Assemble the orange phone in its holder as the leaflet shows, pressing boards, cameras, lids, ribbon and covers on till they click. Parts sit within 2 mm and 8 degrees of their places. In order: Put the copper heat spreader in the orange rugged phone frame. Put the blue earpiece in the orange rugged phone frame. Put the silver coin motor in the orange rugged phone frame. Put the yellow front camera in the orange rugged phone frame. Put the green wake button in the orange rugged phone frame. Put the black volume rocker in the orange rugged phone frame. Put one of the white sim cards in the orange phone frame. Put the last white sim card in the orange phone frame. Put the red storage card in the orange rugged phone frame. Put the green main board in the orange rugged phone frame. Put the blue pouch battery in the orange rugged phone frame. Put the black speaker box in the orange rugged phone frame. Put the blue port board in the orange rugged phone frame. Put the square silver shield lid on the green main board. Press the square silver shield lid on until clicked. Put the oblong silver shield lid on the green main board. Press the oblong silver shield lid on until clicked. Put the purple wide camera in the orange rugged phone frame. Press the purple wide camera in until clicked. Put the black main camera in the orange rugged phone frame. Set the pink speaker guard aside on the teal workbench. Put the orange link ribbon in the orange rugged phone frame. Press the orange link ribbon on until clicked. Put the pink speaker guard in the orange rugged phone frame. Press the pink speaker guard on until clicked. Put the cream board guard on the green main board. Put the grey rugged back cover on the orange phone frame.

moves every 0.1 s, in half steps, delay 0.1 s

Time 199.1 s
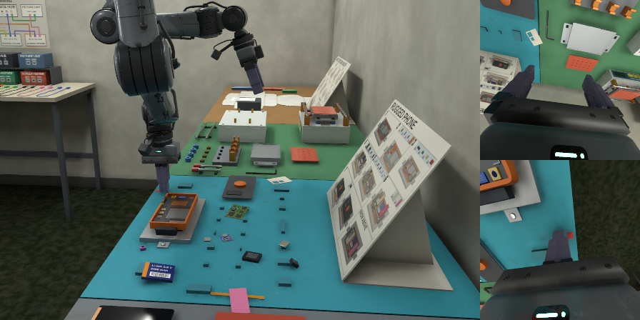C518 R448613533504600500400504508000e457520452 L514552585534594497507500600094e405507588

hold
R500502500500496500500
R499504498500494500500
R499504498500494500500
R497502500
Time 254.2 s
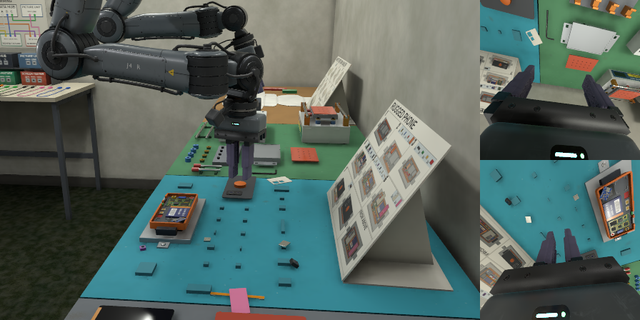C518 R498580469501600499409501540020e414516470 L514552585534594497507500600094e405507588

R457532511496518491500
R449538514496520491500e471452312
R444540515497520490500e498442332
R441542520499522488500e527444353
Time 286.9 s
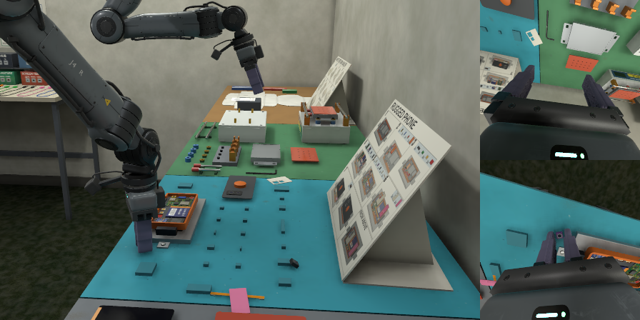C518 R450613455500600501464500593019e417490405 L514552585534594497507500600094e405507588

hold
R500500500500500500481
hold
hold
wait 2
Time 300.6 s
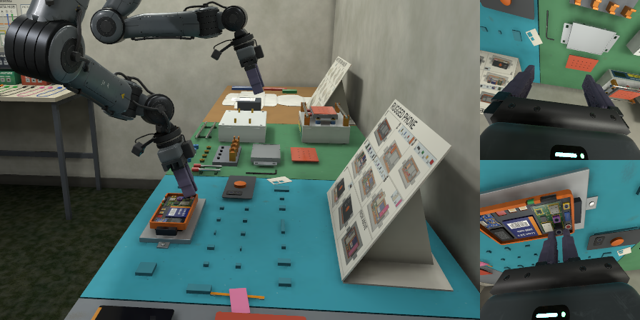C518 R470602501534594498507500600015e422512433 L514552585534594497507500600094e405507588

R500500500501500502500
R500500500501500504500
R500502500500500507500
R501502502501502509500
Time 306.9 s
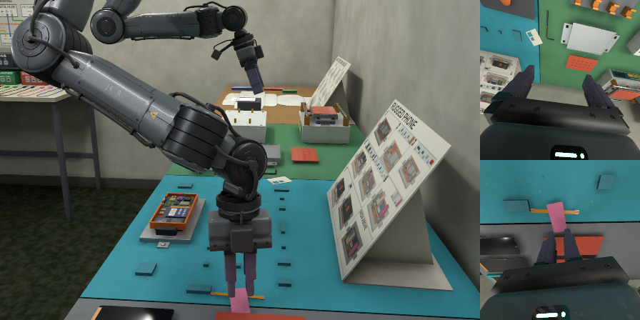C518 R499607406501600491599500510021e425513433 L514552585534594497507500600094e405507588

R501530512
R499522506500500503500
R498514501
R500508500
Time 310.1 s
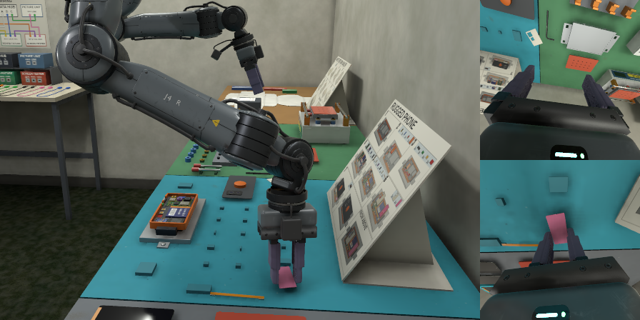C518 R520611421502599486599500510029e440516435 L514552585534594497507500600094e405507588

R500506500
hold
hold
hold
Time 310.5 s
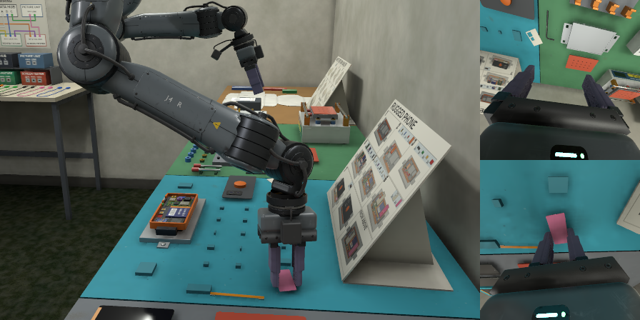C518 R520611421502599486600500510029e440516435 L514552585534594497507500600094e405507588

R500500500500500500505
hold
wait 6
R500496500
R500490500
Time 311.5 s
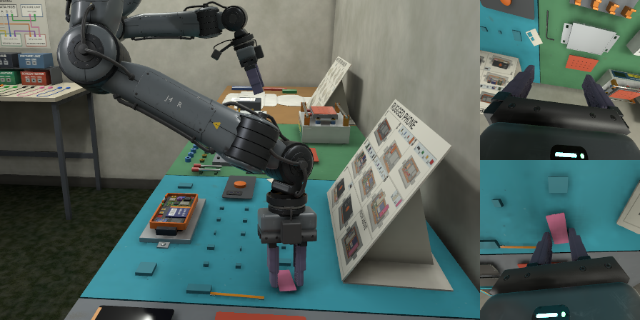C518 R520611421502599486600500510034e440516435 L514552585534594497507500600094e405507588

R500482500
R500472500
R500470500
R500472500
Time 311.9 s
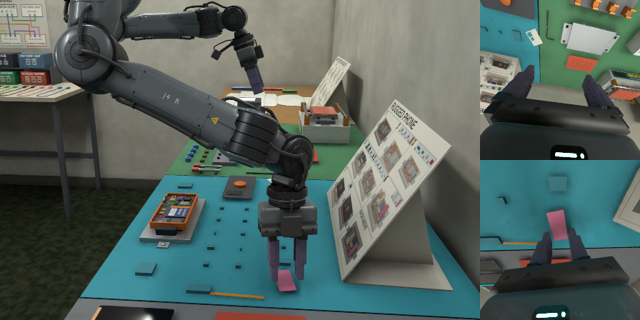C518 R520606421502599486599500510034e438517436 L514552585534594497507500600094e405507588

R496478498501492502500
R490484497502480503500
R478492494503462505500e489492478
R466498490506442508500e486484460
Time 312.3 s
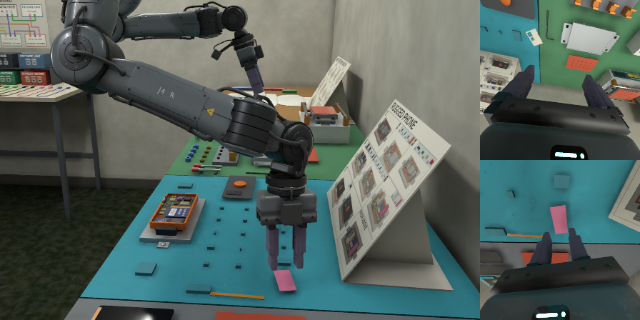C518 R518602421502599487598501521034e436516435 L514552585534594497507500600094e405507588

R458502486507426510500
R455504485509418509500
R452504485509416506500
R452502485509418506500
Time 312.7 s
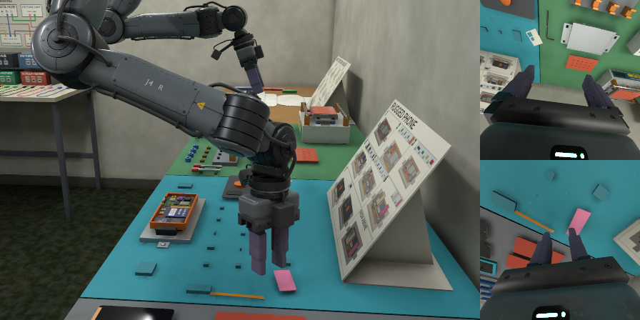C518 R509602418501600493571504571034e432510423 L514552585534594497507500600094e405507588

R456502487509422506500
R462504488508430504500
R471502491506448501500
R482500496503470500500
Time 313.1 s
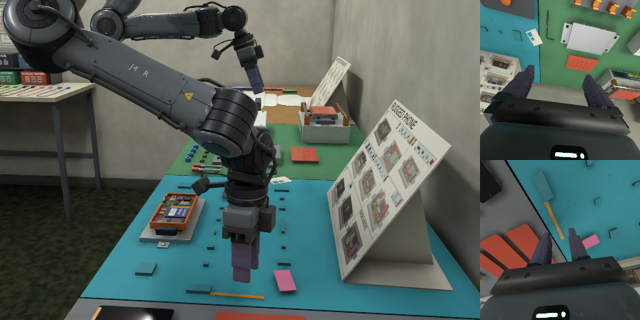C518 R500603415500600499522501598034e430502413 L514552585534594497507500600094e405507588

R494500499503488500500
hold
R499500498500500500500
hold
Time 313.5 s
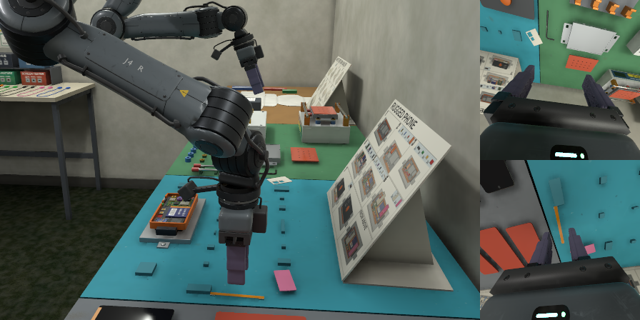C518 R498603414500600501513499599034e429501412 L514552585534594497507500600094e405507588

hold
R500510500500500500497
R500522500
R500532503
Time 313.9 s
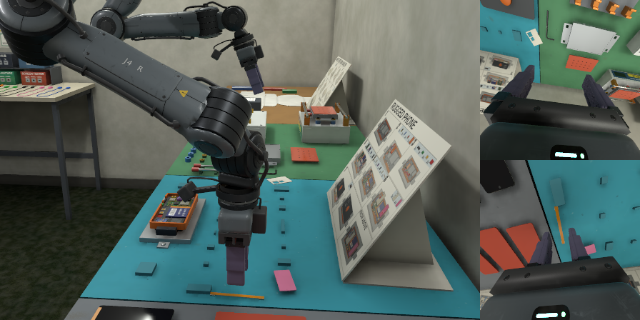C518 R498605414500600501513499599034e430502412 L514552585534594497507500600094e405507588

R501538502500500500497
R500532500
R498522501500500500497
R500512500
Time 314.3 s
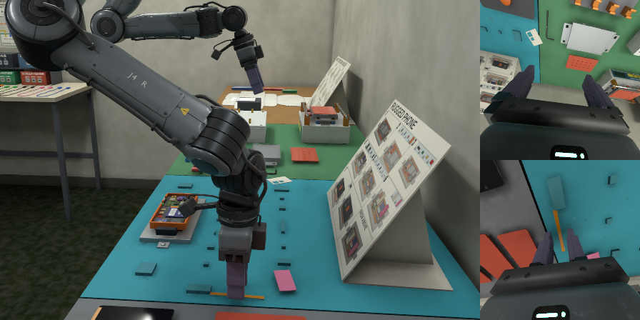C518 R498612415500600501513499599026e432504414 L514552585534594498507500600094e405507588

R500508500499500498497
R500504500
R498502501500500500497
hold
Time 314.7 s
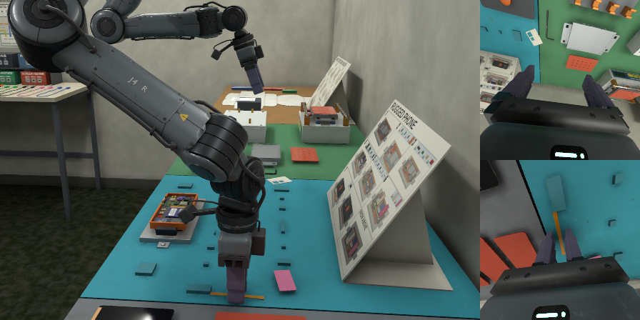C518 R498613415500600500513500599020e432504415 L514552585534594497507500600094e405507588

R502500499500500500497
hold
R500500500500500500497
hold
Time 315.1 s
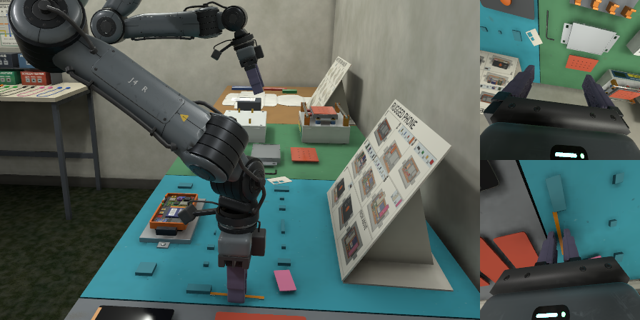C518 R498613414500600500513500599014e432504415 L514552585534594497507500600094e405507588

R500500500500500500497
hold
R500500500500500500497
hold
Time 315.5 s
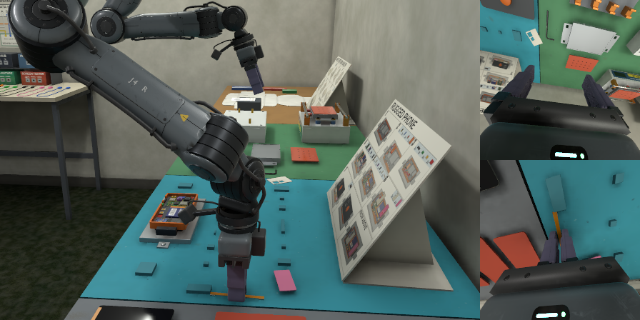C518 R498613414500600500513500599006e432504415 L514552585534594497507500600094e405507588

R500500500500500500497
hold
hold
R500500500500500500507
hold
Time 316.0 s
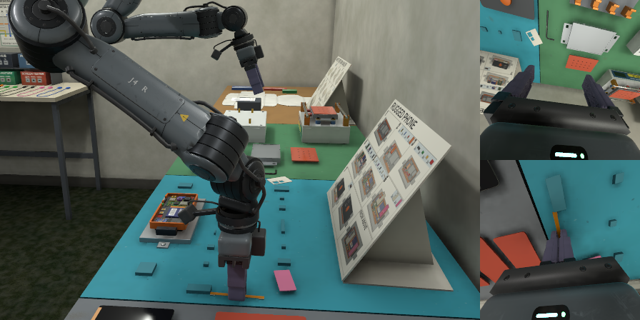C518 R498613415500600500513500599005e432504415 L514552585534594497507500600094e405507588

R500498500
R500492500
R500484500
R500472500
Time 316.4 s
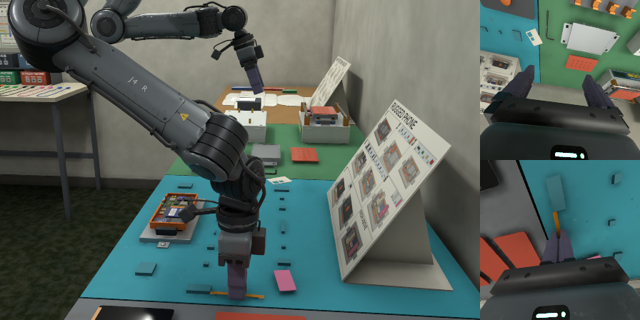C518 R498612415500600500513500599006e431504414 L514552585534594497507500600094e405507588

R500460500
R497458502500498500500
R491464511501492502500
R482478533501480502500
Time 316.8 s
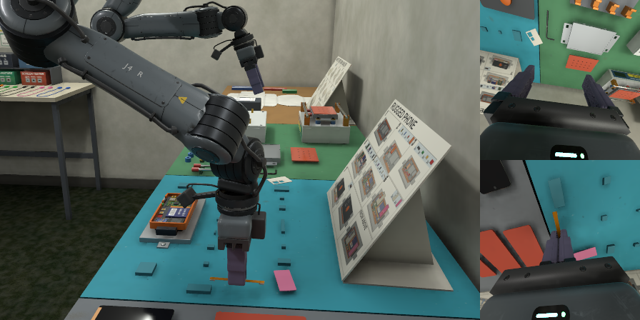C518 R498604415501600500511500599006e428501412 L514552585534594497507500600094e405507588

R471492553500466500500
R455500579500448500500
R443500600500436500500
R437500611500428500500
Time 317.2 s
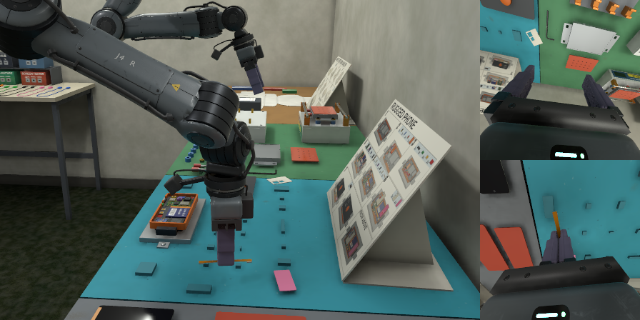C518 R490602429500600500480500598006e423498410 L514552585534594497507500600094e405507588

R433500617500424500500
R433500617500424500500
R436500617502424499500
R436500617502424499500
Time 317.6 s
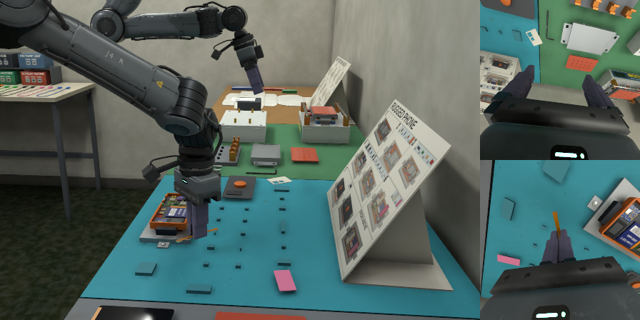C518 R475602454500600500430500571006e420496409 L514552585534594497507500600094e405507588

R435500613500426500500
R441500604500432500500
R450502588501442502500
R464506563501458502500
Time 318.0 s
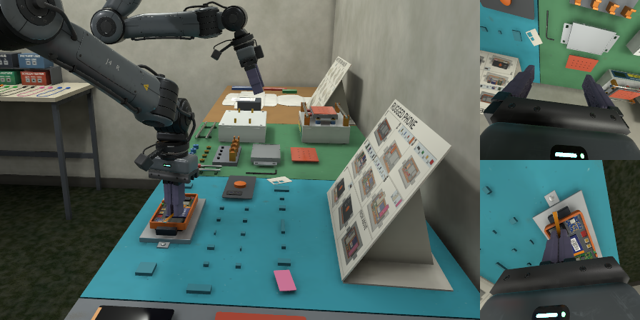C518 R461602478500600500403500525006e426500411 L514552585534594498507500600094e405507588

R476508539500474500500
R488506518500486500500
R496506508
hold
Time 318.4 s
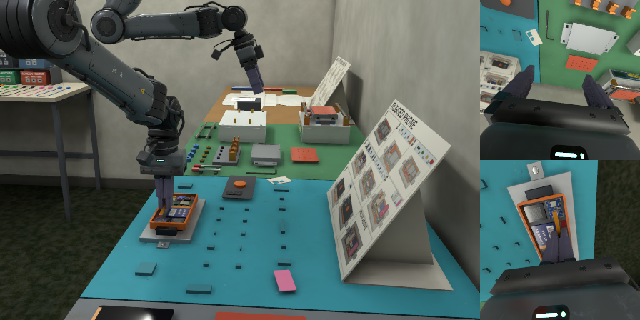C518 R457603485499600500400499508006e429502413 L514552585534594498507500600094e405507588

hold
hold
R500500497
R502502499
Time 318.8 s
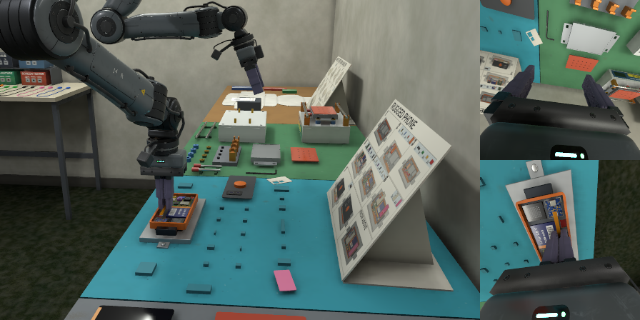C518 R457604485499600500400499508006e429502413 L514552585534594497507500600094e405507588

hold
R500504500
R500506500
R500506500
